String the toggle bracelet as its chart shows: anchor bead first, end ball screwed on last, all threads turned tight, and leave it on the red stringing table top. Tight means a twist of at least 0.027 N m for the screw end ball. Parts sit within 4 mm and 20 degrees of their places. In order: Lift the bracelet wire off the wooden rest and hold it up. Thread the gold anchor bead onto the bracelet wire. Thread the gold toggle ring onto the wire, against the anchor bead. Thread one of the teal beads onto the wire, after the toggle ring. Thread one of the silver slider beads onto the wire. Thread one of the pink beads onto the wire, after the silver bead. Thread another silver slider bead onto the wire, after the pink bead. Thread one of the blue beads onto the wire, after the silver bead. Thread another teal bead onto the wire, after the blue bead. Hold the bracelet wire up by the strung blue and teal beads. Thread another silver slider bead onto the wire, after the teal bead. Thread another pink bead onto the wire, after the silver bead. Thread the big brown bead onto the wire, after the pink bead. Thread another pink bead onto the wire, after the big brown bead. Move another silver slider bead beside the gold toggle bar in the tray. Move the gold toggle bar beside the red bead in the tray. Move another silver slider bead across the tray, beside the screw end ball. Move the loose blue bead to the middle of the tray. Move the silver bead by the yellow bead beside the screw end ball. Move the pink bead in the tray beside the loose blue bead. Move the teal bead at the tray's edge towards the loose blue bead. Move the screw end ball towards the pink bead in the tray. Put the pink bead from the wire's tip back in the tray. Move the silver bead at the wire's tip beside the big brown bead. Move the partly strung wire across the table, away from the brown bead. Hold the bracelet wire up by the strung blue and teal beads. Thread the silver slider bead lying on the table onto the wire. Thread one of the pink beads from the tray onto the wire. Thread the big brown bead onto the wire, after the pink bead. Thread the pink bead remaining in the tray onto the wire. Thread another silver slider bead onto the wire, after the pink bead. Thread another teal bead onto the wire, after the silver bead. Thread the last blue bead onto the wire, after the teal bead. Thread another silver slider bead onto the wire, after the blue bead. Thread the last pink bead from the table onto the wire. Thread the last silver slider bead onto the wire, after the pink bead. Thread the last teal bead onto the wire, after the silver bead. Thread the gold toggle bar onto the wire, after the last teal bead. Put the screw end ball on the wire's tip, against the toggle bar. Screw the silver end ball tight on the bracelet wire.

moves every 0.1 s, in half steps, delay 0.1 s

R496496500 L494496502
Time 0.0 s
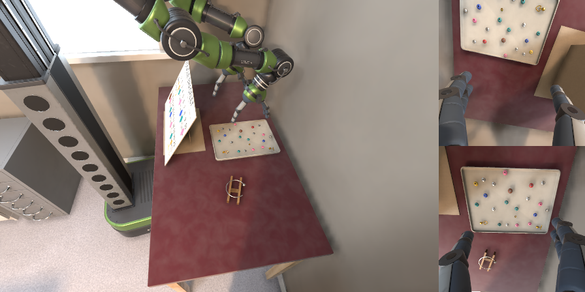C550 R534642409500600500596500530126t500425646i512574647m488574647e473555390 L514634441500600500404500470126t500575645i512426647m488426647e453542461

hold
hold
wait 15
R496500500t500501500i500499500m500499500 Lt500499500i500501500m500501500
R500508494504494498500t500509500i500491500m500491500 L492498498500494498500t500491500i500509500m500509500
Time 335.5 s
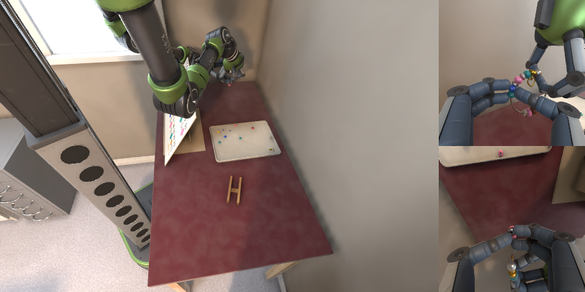C550 R515636464496597525401500485000t500492629i512510631m488506629e471587365 L514631479597495475477520405005t500512628i512489630m488490630e416584454

hold
hold
hold
hold
hold
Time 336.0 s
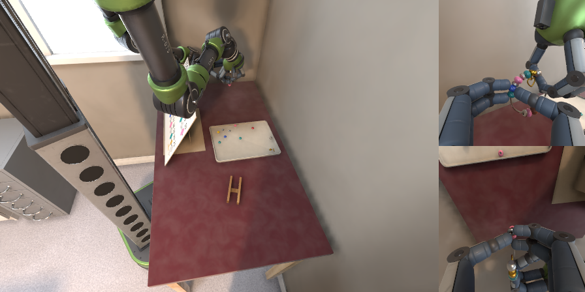C550 R515636464496597525401500485000t500492629i512510631m488506629e471587365 L514631479597495475477520405005t500512628i512489630m488490630e416584454

hold
hold
hold
hold
hold
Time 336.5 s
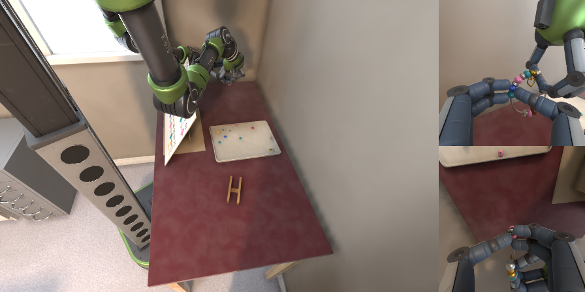C550 R515636464496597525401500485000t500492629i512510631m488506629e471587365 L514631479597495476477520405005t500511628i512489630m488490630e416584454

hold
hold
hold
R500494496
R500490494
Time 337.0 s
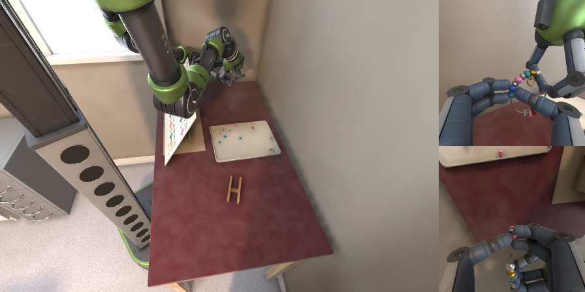C550 R515636464496597525401500485000t500492629i512510631m488506629e471587365 L514630479597495475477520405005t500511628i512489630m488490630e416584454

R500486494
R500480494 Lt500497499i500503499m500506496
R501476492
R500470489
R500464487
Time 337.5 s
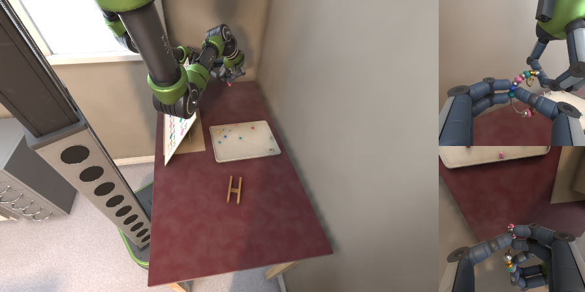C550 R515633463496597525401500485000t500492629i512510631m488506629e471587365 L514630479597495475477520405005t500512629i512490630m488490630e416584454

R500462487
R499470491
R500482494
hold
hold
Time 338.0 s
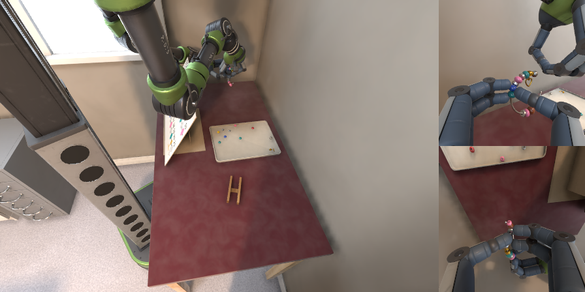C550 R515628461496597525401500485000t500492629i512510631m488506629e471588364 L514630479597495475477520405005t500512629i512490630m488490630e416584454

hold
hold
hold
hold
hold
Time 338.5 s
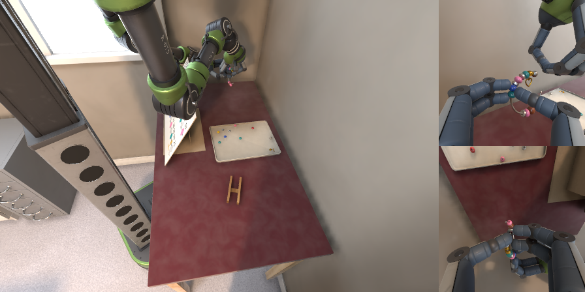C550 R515628461496597525401500485000t500492629i512510631m488506629e471588364 L514630479597495475477520405005t500512629i512490630m488490630e416584454

hold
hold
hold
hold
hold
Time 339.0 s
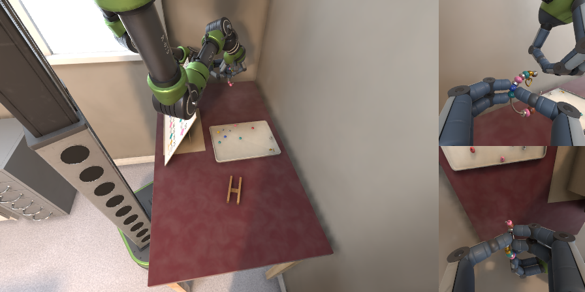C550 R515628461496597525401500485000t500492629i512510631m488506629e471588364 L514631479597495475477520405005t500512629i512490630m488490630e416584454

hold
hold
hold
hold
hold
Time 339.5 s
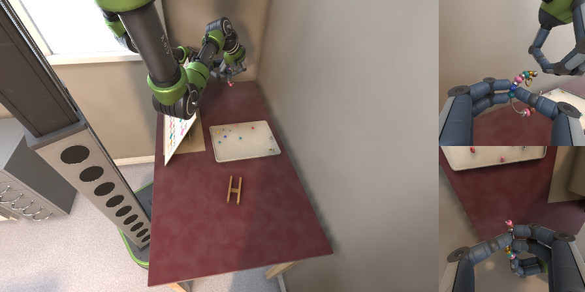C550 R515628461496597525401500485000t500492629i512510631m488506629e471588364 L514631479597495475477520405005t500512629i512490630m488490630e416584454

hold
hold
hold
hold
hold
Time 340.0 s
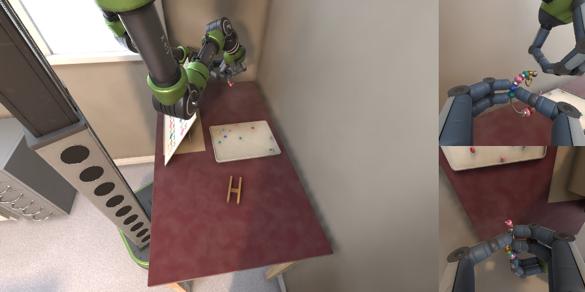C550 R515628461496597525401500485000t500492629i512510631m488506629e471588364 L514631479597495475477520405005t500512629i512490630m488490630e416584454

Rt500502499i500496498 Lt500496498i500503498m500505497
hold
hold
hold
hold
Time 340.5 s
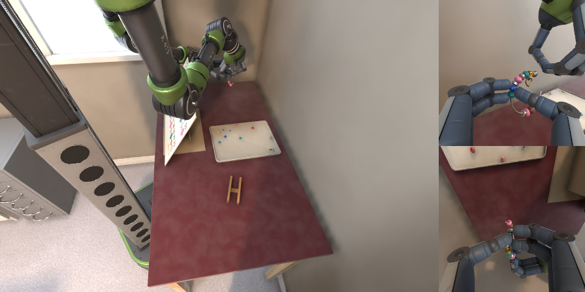C550 R515628461496597525401500485000t500492629i512510631m488506629e471588364 L514631479597495475477520405005t500512629i512490630m488490630e416584454

hold
hold
hold
hold
hold
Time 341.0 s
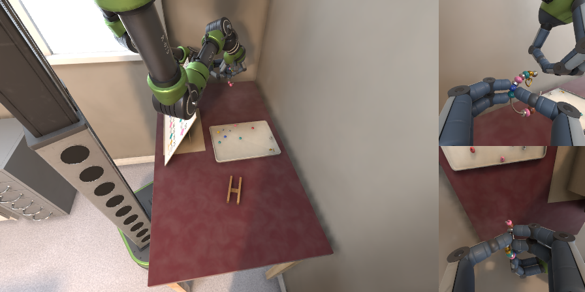C550 R515628461496597525401500485000t500492629i512510631m488506629e471588364 L514631479597495475477520405005t500512629i512490630m488490630e416584454

hold
hold
hold
hold
hold
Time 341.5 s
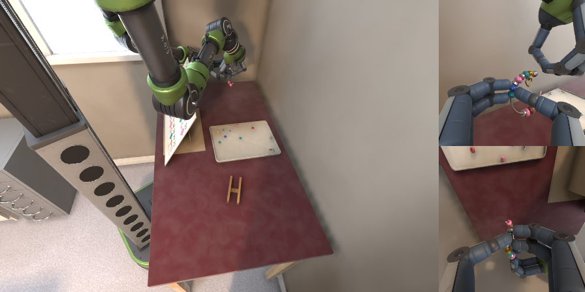C550 R515628461496597525401500485000t500492629i512510631m488506629e471588364 L514631479597495475477520405005t500512629i512490630m488490630e416584454

hold
hold
hold
hold
hold
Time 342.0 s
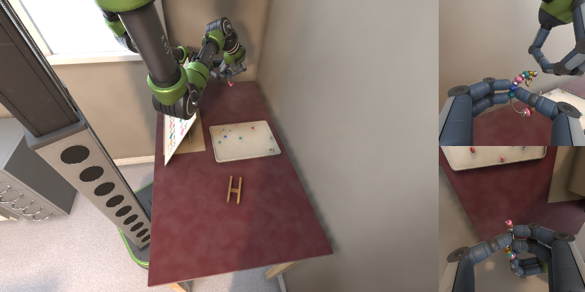C550 R515628461496597525401500485000t500492629i512510631m488506629e471588364 L514631479597495475477520405005t500512629i512490630m488490630e416584454

hold
hold
hold
hold
hold
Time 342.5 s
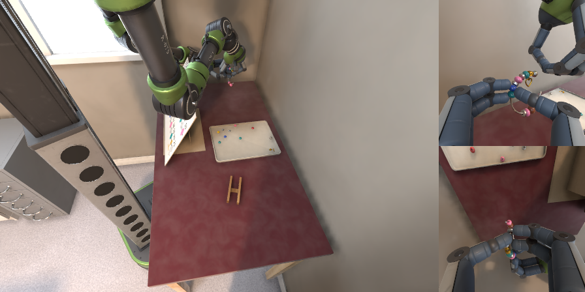C550 R515628461496597525401500485000t500492629i512510631m488506629e471588364 L514631479597495475477520405005t500512629i512490630m488490630e416584454

hold
hold
hold
hold
hold
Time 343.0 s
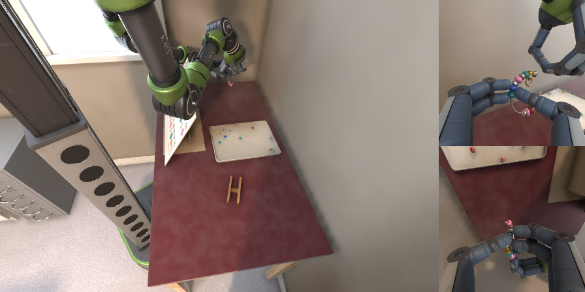C550 R515628461496597525401500485000t500492629i512510631m488506629e471588364 L514631479597495475477520405005t500512629i512490630m488490630e416584454

hold
hold
hold
hold
hold
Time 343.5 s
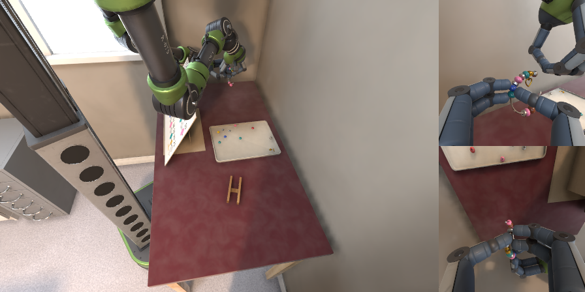C550 R515628461496597525401500485000t500492629i512510631m488506629e471588364 L514631479597495475477520405005t500512629i512490630m488490630e416584454

hold
R495506502
R493516506
R493522508
R495524507
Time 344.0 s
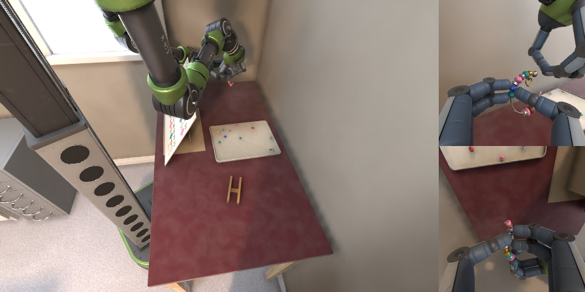C550 R515629462496597525401500485000t500492629i512510631m488506629e471588364 L514630479597495475477520405005t500512629i512490630m488490630e416584454

R498520506
R499516502 Li500503497m500504498
R499512502
R498510499
R498508499
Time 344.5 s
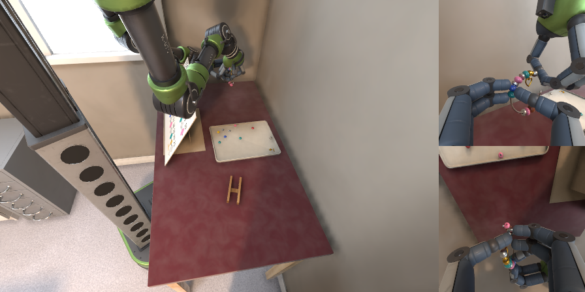C550 R514633463496597525401500485000t500492629i512510631m488506629e471587365 L514631479597495475477520405005t500512629i512490630m488490630e416584454

R498506499
R498506499
hold
hold
hold
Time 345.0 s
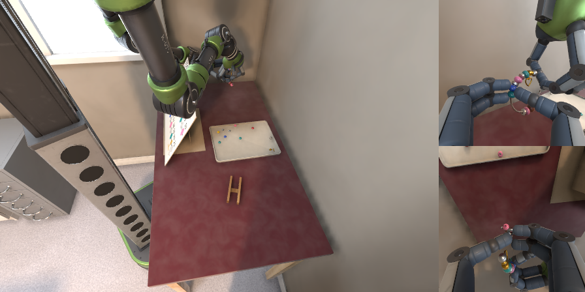C550 R514634463496597525401500485000t500492629i512510631m488506629e471587365 L514631479597495475477520405005t500512629i512490630m488490630e416584454

hold
hold
hold
hold
hold
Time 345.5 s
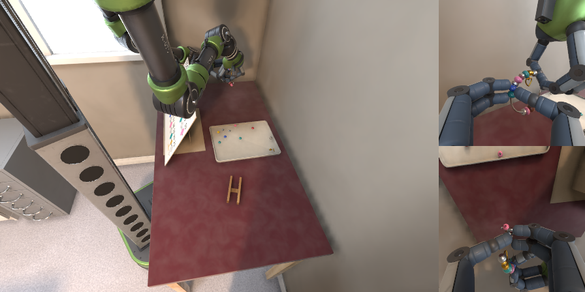C550 R514634463496597525401500485000t500492629i512510631m488506629e471587365 L514631479597495475477520405005t500512629i512490630m488490630e416584454

hold
hold
hold
hold
hold
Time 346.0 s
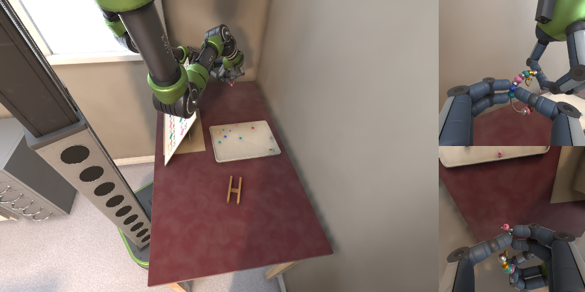C550 R514634463496597525401500485000t500492629i512510631m488506629e471587365 L514631479597495475477520405005t500512629i512490630m488490630e416584454

hold
hold
hold
hold
hold
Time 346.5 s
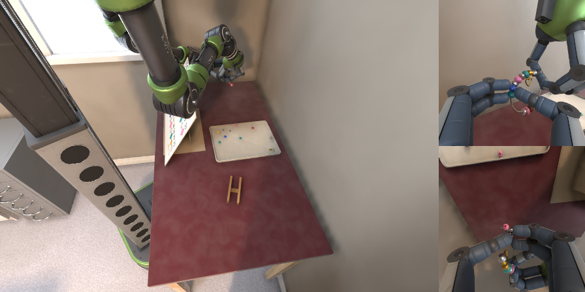C550 R514634463496597525401500485000t500492629i512510631m488506629e471587365 L514631479597495475477520405005t500512629i512490630m488490630e416584454

hold
hold
hold
hold
hold
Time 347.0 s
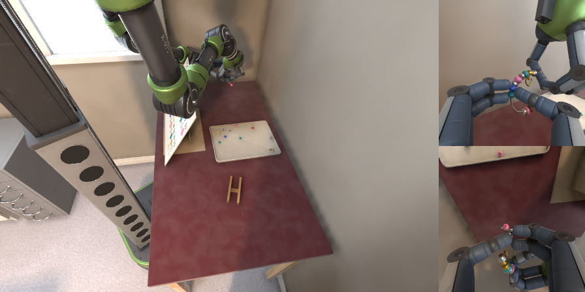C550 R514634463496597525401500485000t500492629i512510631m488506629e471587365 L514631479597495475477520405005t500512629i512490630m488490630e416584454

R499494497
R500490496
R500484494
R500480494
R501474492
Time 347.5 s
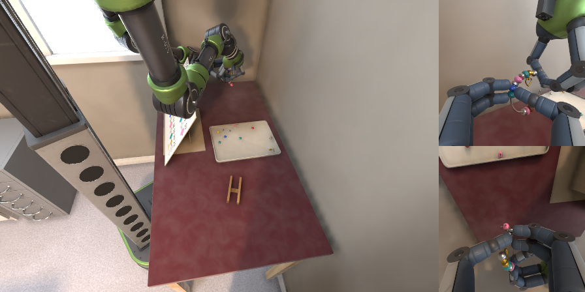C550 R514633463496597525401500485000t500492629i512510631m488506629e471587365 L514631479597495475477520405005t500512629i512490630m488490630e416584454

R501470492
R501468492
R501468492
R500476494
hold
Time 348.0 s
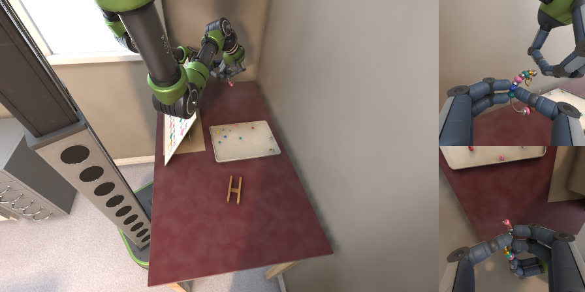C550 R515628462496597525401500485000t500492629i512510631m488506629e471587365 L514631479597495475477520405005t500512629i512490630m488490630e416584454

hold
hold
R499498497
hold
hold
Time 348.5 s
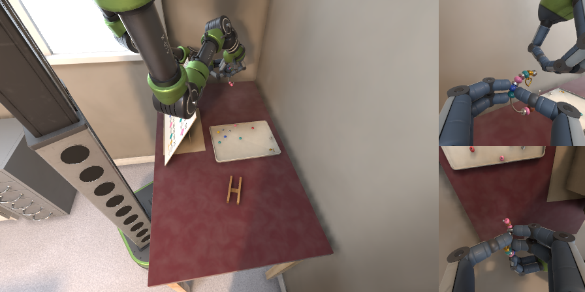C550 R515627462496597525401500485000t500492629i512510631m488506629e471587365 L514631479597495475477520405005t500512629i512490630m488490630e416584454

Lt500495497i500503498
hold
hold
hold
hold
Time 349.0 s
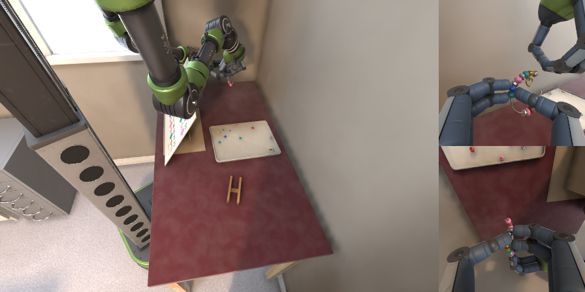C550 R515627462496597525401500485000t500492629i512510631m488506629e471587365 L514630479597495475477520405004t500511628i512490630m488489630e416584454

hold
hold
hold
hold
hold
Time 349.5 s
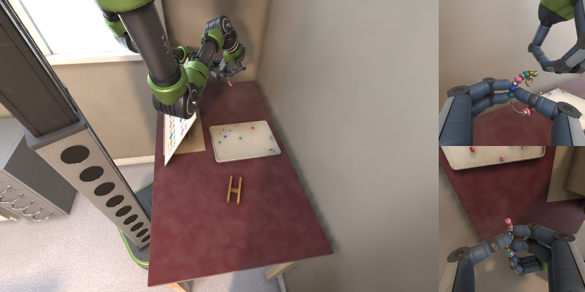C550 R515627462496597525401500485000t500492629i512510631m488506629e471587365 L514631479597495475477520405004t500511628i512490630m488489630e416584454

hold
hold
hold
hold
hold
